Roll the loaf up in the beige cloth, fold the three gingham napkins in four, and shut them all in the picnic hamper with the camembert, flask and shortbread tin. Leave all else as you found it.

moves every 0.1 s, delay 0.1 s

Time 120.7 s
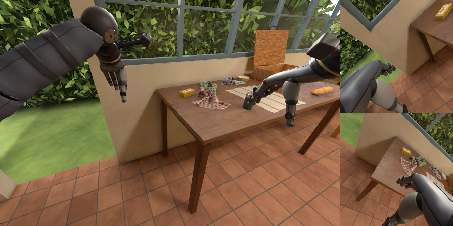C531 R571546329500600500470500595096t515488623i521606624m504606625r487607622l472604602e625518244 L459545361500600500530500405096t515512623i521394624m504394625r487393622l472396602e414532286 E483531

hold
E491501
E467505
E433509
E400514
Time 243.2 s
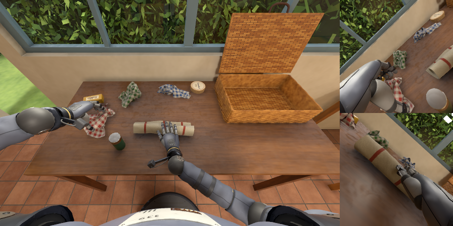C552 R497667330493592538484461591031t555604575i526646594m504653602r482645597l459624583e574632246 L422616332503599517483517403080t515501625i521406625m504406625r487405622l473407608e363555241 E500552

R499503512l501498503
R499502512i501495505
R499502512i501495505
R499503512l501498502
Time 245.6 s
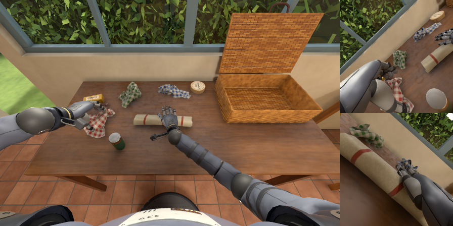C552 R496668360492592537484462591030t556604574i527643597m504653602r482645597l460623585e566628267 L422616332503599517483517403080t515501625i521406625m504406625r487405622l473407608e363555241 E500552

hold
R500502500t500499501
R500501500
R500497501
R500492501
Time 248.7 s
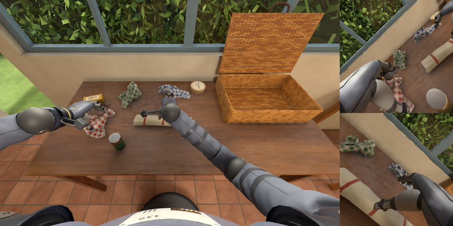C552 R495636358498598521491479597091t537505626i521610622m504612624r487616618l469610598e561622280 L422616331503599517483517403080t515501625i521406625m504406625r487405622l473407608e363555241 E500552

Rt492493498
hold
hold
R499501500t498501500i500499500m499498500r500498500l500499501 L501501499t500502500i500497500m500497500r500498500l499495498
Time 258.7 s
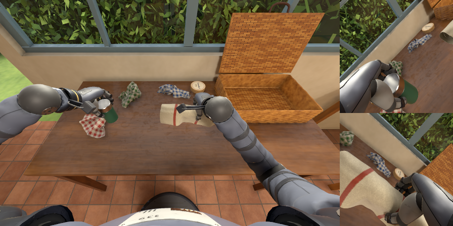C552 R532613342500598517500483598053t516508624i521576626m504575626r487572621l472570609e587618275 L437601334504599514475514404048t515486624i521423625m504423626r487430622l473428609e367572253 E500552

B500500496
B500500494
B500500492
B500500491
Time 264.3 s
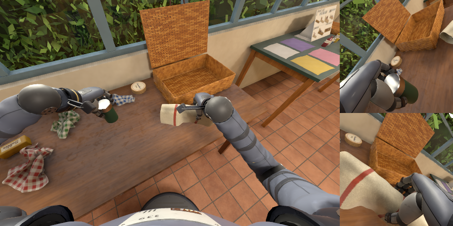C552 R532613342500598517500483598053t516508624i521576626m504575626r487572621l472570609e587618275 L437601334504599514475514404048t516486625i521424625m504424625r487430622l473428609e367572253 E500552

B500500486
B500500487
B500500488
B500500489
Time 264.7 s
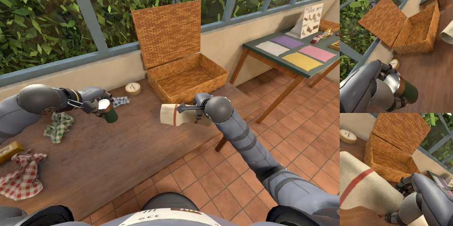C552 R532614342500598517500483598053t516508624i521576626m504575626r487572621l472570609e587618275 L437601334504599514475514404048t516486625i521424625m504424625r487430622l473428609e367572253 E500552

B500500491
B500500493
Rl500499500 B500500494
B500500495
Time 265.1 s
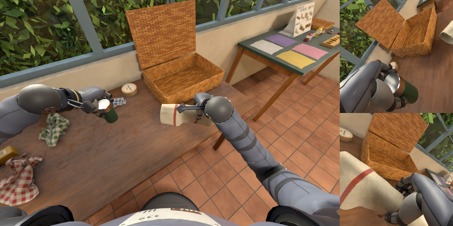C552 R532614342500598517500483598053t516508624i521576626m504575626r487572621l472570609e587618275 L437601334504599514475514404048t516486625i521424625m504424625r487430622l473428609e367572253 E500552

B500500497
hold
B500500499
B500500498
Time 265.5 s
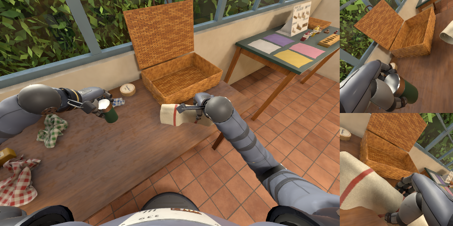C552 R532614342500598517500483598053t516508624i521576626m504575626r487572621l472569609e587618275 L437601334504599514475514404048t516486625i521424625m504424625r487430622l473428609e367572253 E500552

B500500496
B500500495
B500500493
B500500492
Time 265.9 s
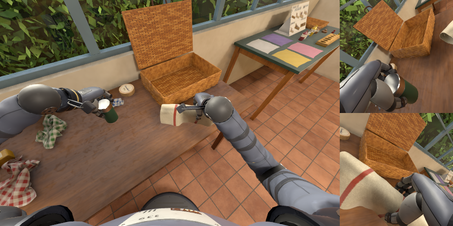C552 R532613342500598517500483598053t516508624i521576626m504575626r487572621l472569609e587618275 L437601334504599514475514404048t516486625i521424625m504424625r487430622l473428609e367572253 E500552

B500500490
B500500489
Lt499481497 B500500487
B500500486
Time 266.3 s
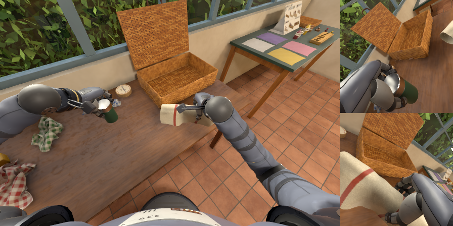C552 R532613342500598517500483598053t516508624i521576626m504575626r487572621l472569609e587618275 L437601334504599514475514404048t516486625i521424625m504424625r487430622l473428609e367572253 E500552

B500500485
B500500485
B500500484
B500500483
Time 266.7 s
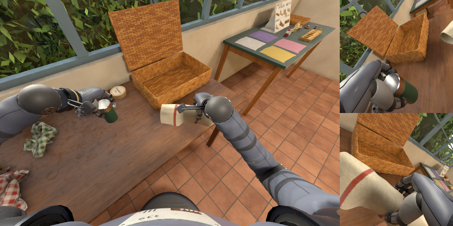C552 R532613342500598517500483598053t516508624i521576626m504575626r487572621l472569609e587618275 L437601334504599514475514404048t515486625i521424625m504423626r487430622l473428609e367572253 E500552

B500500483
B500500483
B500500482
B500500482
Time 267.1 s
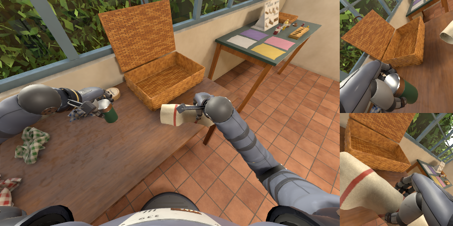C552 R532613342500598517500483598053t516508624i521576626m504575626r487572621l472569609e587618275 L437601334504599514475514404048t515486625i521424625m504423626r487430622l473428609e367572253 E500552

B500500482
B500500483
Lt501481497i499510499 B500500483
B500500484
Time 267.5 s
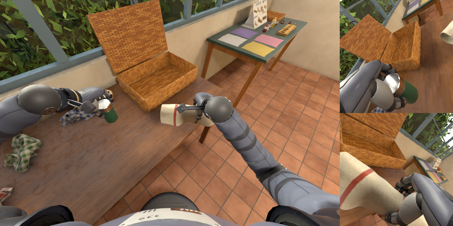C552 R532613342500598517500483598053t516508624i521576626m504575626r487572621l472569609e587618275 L437601334504599514475514404048t515486625i521424625m504423626r487430622l473428609e367572253 E500552

B500500484
B500500485
B500500486
B500500488
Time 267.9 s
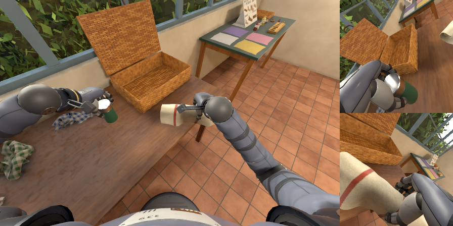C552 R532613342500598517500483598053t516508624i521576626m504575626r487572621l472569609e587618275 L437601334504599514475514404048t515486625i521424626m504423626r487430622l473428609e367572253 E500552

B500500489
B500500490
B500500491
B500500493
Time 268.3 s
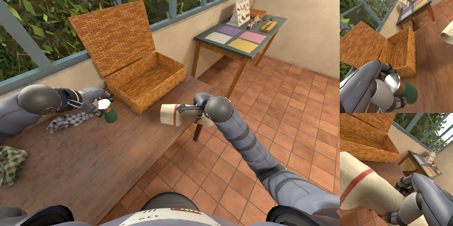C552 R532613342500598517500483598053t516508624i521576626m504575626r487572621l472569609e587618275 L437601334504599514475514404048t515486625i521424626m504423626r487430622l473428609e367572253 E500552

B500500494
B500500496
hold
Lt502481497m500508498 B500500499
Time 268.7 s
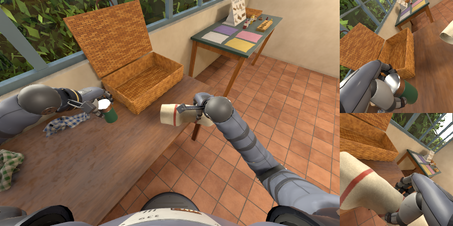C552 R532614342500598517500483598053t516508624i521576626m504575626r487572621l472569609e587618275 L437601334504599514475514404048t515486625i521424626m504423626r487430622l473428609e367572253 E500552

Ri499486497m500492498
B500500498
B500500496
B500500493
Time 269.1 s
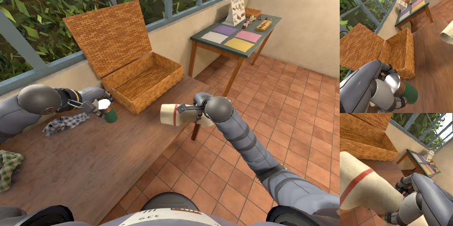C552 R532613342500598517500483598053t516508624i521575626m504575626r487572621l472569609e587618275 L437601334504599514475514404048t516486625i521424626m504424625r487430622l473428609e367572254 E500552

B500500492
B500500491
B500500490
B500500488
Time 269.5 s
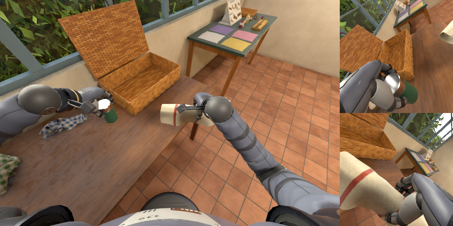C552 R532613342500598517500483598053t516508624i521575626m504575626r487572621l472569609e587618275 L437601334504599514475514404048t516486625i521424626m504424625r487430622l473428609e367572253 E500552

B500500487
B500500486
B500500485
B500500484
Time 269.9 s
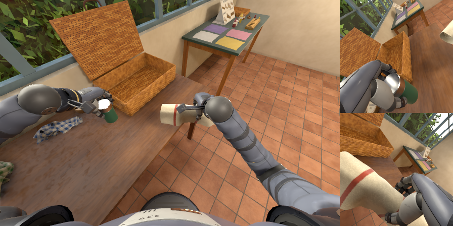C552 R532613342500598517500483598053t516508624i521575626m504575626r487572621l472569609e588618275 L437601334504599514475514404048t516486625i521424626m504424625r487430622l473428609e367572254 E500552

Lt500481497 B500500483
B500500483
B500500482
B500500482
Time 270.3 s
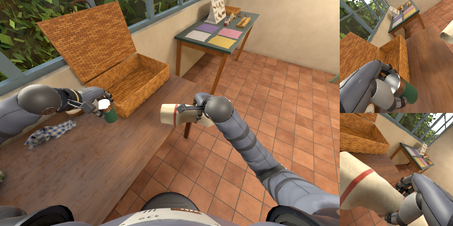C552 R532613342500598517500483598053t516508624i521575626m503575626r487572621l472569609e587618275 L437601334504599514475514404048t516486625i521424626m504424625r487430622l473428609e367572253 E500552

B500500482
B500500483
B500500483
B500500483
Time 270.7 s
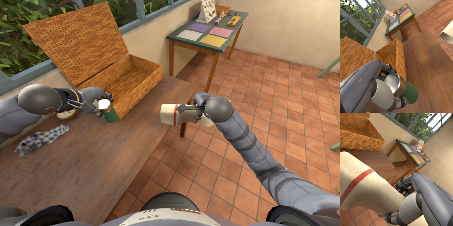C552 R532613342500598517500483598053t516508624i521575626m503575626r487572621l472569609e587618275 L437601334504599514475514404048t516486625i521424626m504424625r487430622l473428609e367572253 E500552

B500500483
B500500484
B500500485
Lt499482497 B500500486
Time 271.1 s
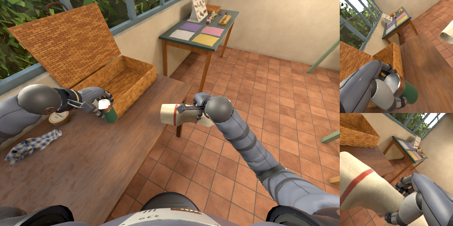C552 R532614342500598517500483598053t516508624i521575626m503575626r487572621l472569609e587618275 L437601334504599514475514404048t516486625i521424626m504424625r487430622l473428609e367572253 E500552

B500500487
B500500489
B500500490
B500500491
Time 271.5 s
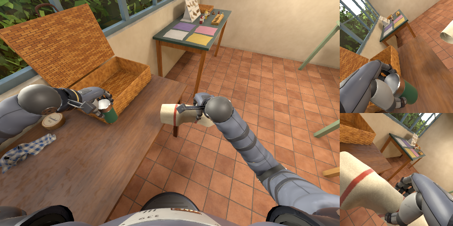C552 R532613342500598517500483598053t516508624i521575626m503575626r487572621l472569609e587618275 L437601334504599514475514404048t515486625i521424626m504424625r487430622l473428609e367572253 E500552

B500500493
B500500495
B500500496
hold
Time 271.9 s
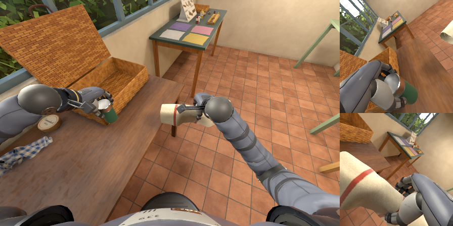C552 R532614342500598517500483598053t516508624i521575626m503575626r487572621l472569609e587618275 L437601334504599514475514404048t515486625i521424626m504424625r487430622l473428609e367572253 E500552

B500500499
B500500499
B500500497
B500500496
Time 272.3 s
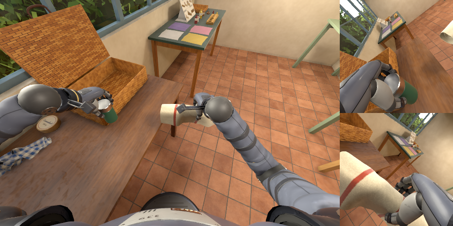C552 R532613342500598517500483598053t516508624i521575626m503575626r487572621l472569609e587618275 L437601334504599514475514404048t515486625i521424626m504424625r487430622l473428609e367572253 E500552

B500500494
B500500493
B500500491
Lt501481497i500510498 B500500489
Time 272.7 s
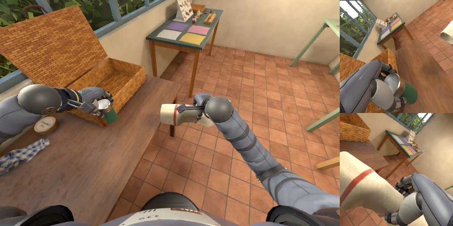C552 R532613342500598517500483598053t516508624i521575626m503575626r487572621l472569609e587618275 L437601334504599514475514404048t514486625i521424626m504424625r487430622l473428609e367572253 E500552

B500500488
B500500487
B500500486
B500500485
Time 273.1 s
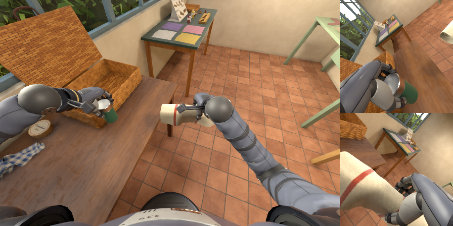C552 R532613342500598517500483598053t516508624i521575626m503575626r487572621l472569609e587618275 L437601334504599514475514404048t515486625i521424625m504424625r487430622l473428609e367572253 E500552

B500500485
B500500484
B500500483
B500500482
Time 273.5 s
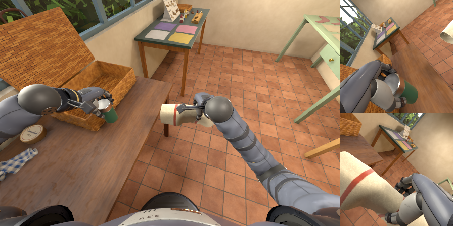C552 R532613342500598517500483598053t516508624i521575626m503575626r487572621l472569609e587618275 L437601334504599514475514404048t515486625i521424625m504424625r487430622l473428609e367572253 E500552

B500500482
B500500482
B500500482
Lt502481497 B500500482
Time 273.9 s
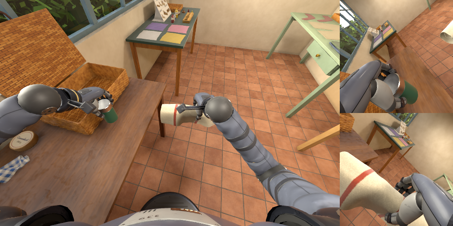C552 R532613342500598517500483598052t516508624i521575626m503575626r487572621l472569609e587618275 L437601334504599514475514404048t515486625i521424625m504424625r487430622l473428609e367572253 E500552

B500500483
B500500484
B500500484
B500500484
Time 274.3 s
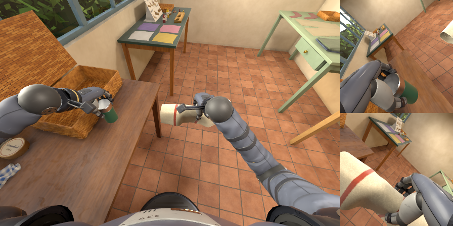C552 R532613342500598517500483598052t516508624i521575626m503575626r487572621l472569609e588618275 L437601334504599514475514404048t515486625i521424625m504424625r487430622l473428609e367572254 E500552

B500500485
B500500487
B500500488
B500500489
